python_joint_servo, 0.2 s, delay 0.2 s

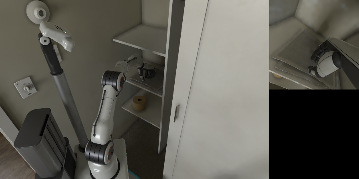R joints -67 41 69 -37 40 31, 415 725 899, 4 4 -100, 73 68 6, 26, tips 22 42 177, 30 90 178, 6 90 178, -18 91 173, -39 94 155. Torso joints 424. Camera 206 -502 1798, 7 77 -64, 99 -13 -4
arm.servo_j([-1.164, 0.716, 1.210, -0.654, 0.706, 0.542])
arm.gripper.move(0.026)
arm.move_thumb(0.022, 0.042, 0.177)
arm.move_index(0.030, 0.090, 0.178)
arm.move_middle(0.006, 0.090, 0.178)
arm.move_ring(-0.018, 0.091, 0.173)
arm.move_little(-0.039, 0.094, 0.155)
torso.move(0.424)

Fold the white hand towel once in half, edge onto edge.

arm.servo_j([-1.163, 0.740, 1.223, -0.668, 0.667, 0.582])
arm.move_thumb(0.022, 0.043, 0.177)
arm.move_index(0.031, 0.091, 0.178)
arm.move_ring(-0.018, 0.091, 0.172)
